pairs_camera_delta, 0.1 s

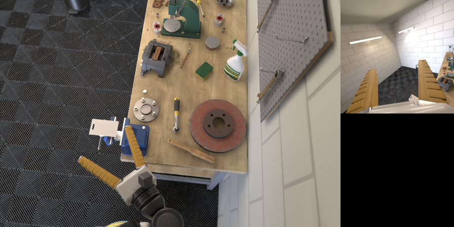R -169 75 741, -63 -68 38, 78 -54 32, 111. Camera 2350, 1 -40 -92

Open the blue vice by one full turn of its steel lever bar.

position x=-8 y=-10 z=+32 rotation rx=-1.9 ry=+3.9 rz=-4.5 grip=+1
